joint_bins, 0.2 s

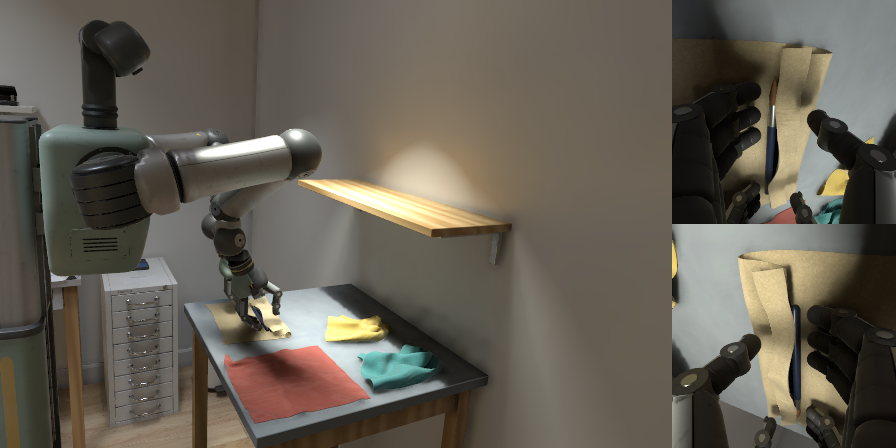R joints 104 -6 -119 118 -68 -24 31, 423 39 37, 42 4 -91, -91 0 -42, 40, tips 0 -30 145, 23 28 147, 0 28 146, -23 28 147. L joints 100 39 -124 139 -65 -41 4, 423 176 37, 43 -3 -90, 90 1 43, 40, tips 0 30 145, 23 -28 146, 0 -28 146, -23 -28 147. Torso joints 697. Base. Camera 72 -1086 560, 42 88 -22, 91 -42 7

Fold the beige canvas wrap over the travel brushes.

129 135 133 123 132 143 115 106 128 122 128 128 134 128 128 134 128 128 134 128 133 133 133 123 129 152 119 105 128 133 128 128 122 128 128 122 128 128 122 128 128 128 128 128
